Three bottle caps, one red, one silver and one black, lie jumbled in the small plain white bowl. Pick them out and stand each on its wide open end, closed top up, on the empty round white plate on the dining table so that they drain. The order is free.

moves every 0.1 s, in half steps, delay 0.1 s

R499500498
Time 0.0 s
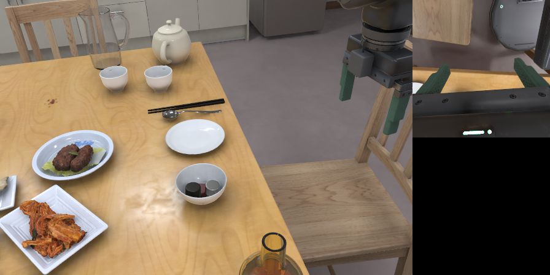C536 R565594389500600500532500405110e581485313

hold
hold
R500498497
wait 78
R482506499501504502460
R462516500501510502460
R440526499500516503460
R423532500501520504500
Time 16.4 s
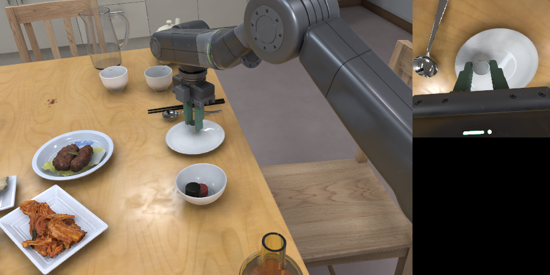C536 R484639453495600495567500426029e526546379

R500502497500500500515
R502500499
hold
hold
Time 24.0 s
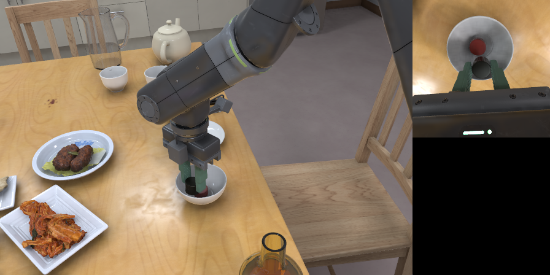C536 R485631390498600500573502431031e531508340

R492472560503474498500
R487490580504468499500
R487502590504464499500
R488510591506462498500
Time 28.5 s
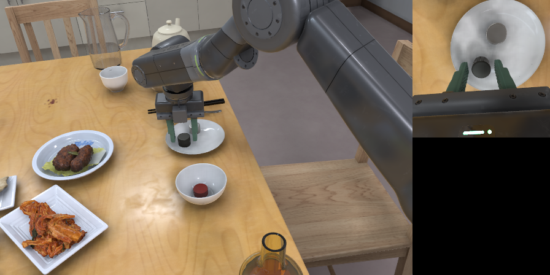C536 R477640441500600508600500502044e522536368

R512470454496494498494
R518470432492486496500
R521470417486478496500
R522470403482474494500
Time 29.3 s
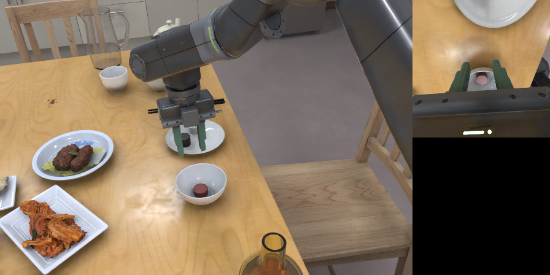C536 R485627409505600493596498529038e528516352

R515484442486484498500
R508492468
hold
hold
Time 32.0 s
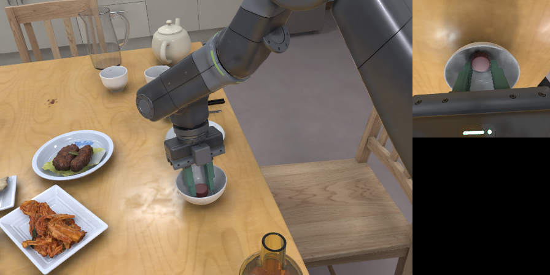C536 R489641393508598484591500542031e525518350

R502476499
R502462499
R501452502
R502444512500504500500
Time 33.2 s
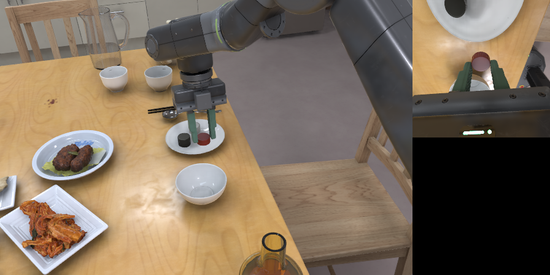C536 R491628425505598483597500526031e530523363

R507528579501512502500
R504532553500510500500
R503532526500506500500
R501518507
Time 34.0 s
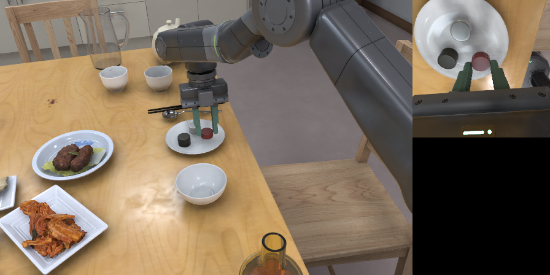C536 R492636440503598482598500517031e528538376

R500498497
hold
hold
hold
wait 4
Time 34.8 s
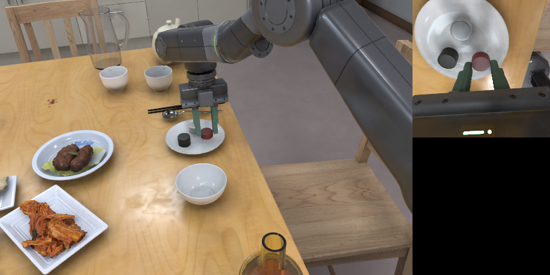C536 R492636440503598483598500517031e528538375

hold
hold
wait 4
R502510499
R502518499503502500500
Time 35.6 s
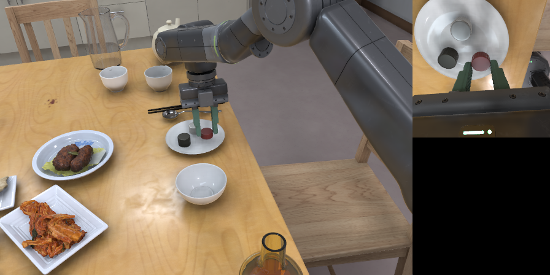C536 R492636440503598483598500517031e528538375

R502518499
R500512497500500500500
hold
R500502500500500500513
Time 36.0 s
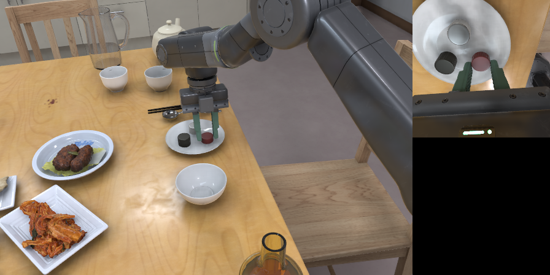C536 R492640440503599483599500517031e528539376

hold
hold
hold
hold
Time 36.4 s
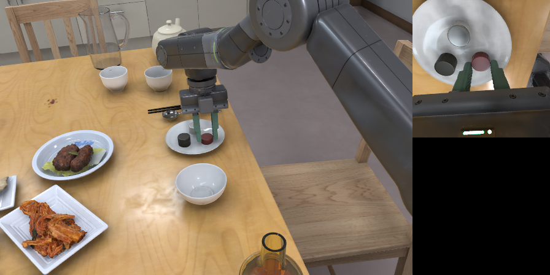C536 R492641440503599483599500517033e528540376

hold
hold
hold
R502490499
R502480499
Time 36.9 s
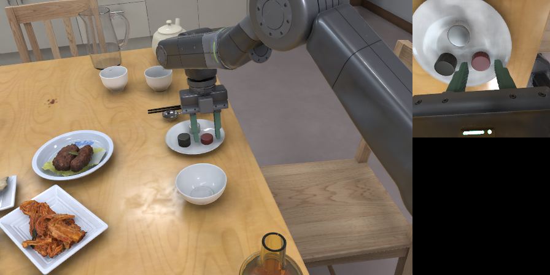C536 R492641440503599483599500517044e528540376

R500466500
R500454503500500500540
R501442502500500500540
R500434500500500500540
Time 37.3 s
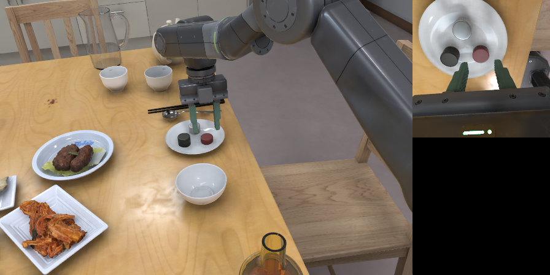C536 R492632441503599483599500517044e529537375

R500424500500500500540
R502422499500500500540
R502434499500500500540
R500452497500500500527
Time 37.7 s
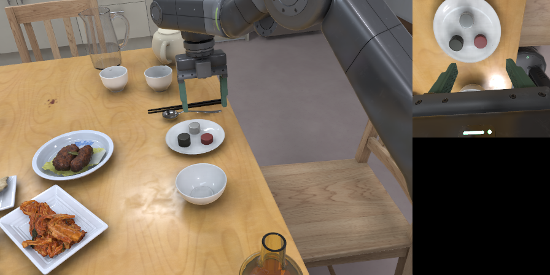C536 R492616441503599483599500517084e531531372

R500476497
hold
R502500499
R502498499
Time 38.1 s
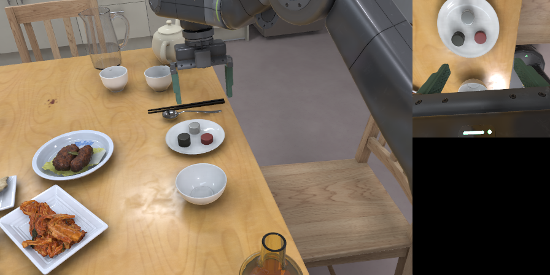C536 R492612441503599483599500517110e532529371

hold
hold
hold
hold
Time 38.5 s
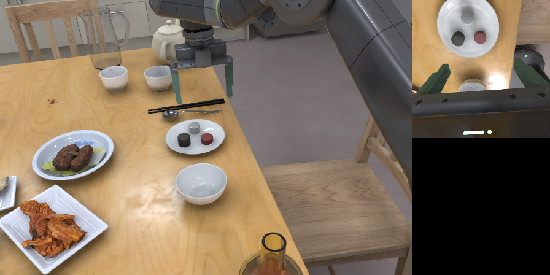C536 R492612441503599483599500517110e532529371

hold
hold
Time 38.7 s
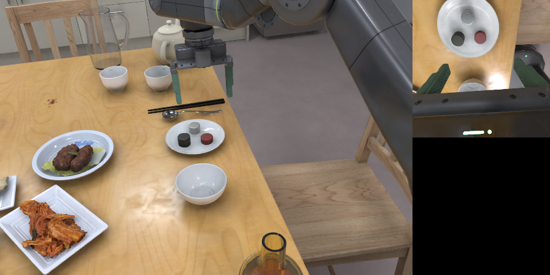C536 R492612441503599483599500517110e532529371

hold
hold
hold
hold
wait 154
done
